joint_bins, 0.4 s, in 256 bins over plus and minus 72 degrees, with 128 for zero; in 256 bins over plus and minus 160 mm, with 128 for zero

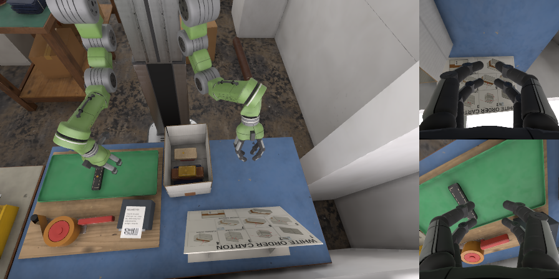R joints 0 -20 70 61 58 -144 -11, 473 -192 941, 0 1 -100, 36 93 1, 49, tips 18 -33 147, 18 33 146, -18 32 146, -18 -33 147. L joints 26 -17 56 92 55 -132 -66, 499 371 1033, 44 9 -89, -1 99 10, 20, tips 18 18 147, 18 -18 146, -18 -18 146, -18 18 146. Torso joints 769. Base. Camera 786 160 1713, -47 8 -88, 8 100 5

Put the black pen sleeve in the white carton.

148 139 103 137 120 139 68 100 128 128 128 128 128 128 128 128 128 128 128 128 128 128 128 128 128 128 128 41 128 128 128 128 128 128 128 128 128 128 128 128 128 128 128 128
